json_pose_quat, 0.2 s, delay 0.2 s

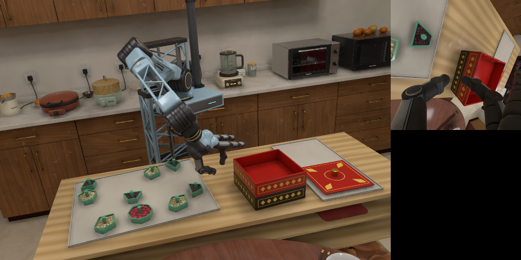R 764 -251 162, -5 50 -86, 3 86 50, 26, tips 0 -26 176, 30 125 157, 0 23 178, -30 122 160. Base. Camera 1674 -870 782, -79 47 -39, 54 84 -9
{"arm": {"position": [0.764, -0.251, 0.162], "rotation": [0.027, -0.008, -0.965, -0.261], "gripper": 0.026, "thumb": [0.000, -0.026, 0.176], "index": [0.030, 0.125, 0.157], "middle": [0.000, 0.023, 0.178], "ring": [-0.030, 0.122, 0.160]}, "base": [0.000, 0.000, 0.000]}

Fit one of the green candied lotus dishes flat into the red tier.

{"arm": {"position": [0.731, -0.326, 0.158], "rotation": [0.034, 0.107, -0.982, -0.154], "gripper": 0.017, "thumb": [0.000, -0.020, 0.174], "index": [0.030, 0.124, 0.157], "middle": [0.000, 0.017, 0.177], "ring": [-0.030, 0.124, 0.157]}}
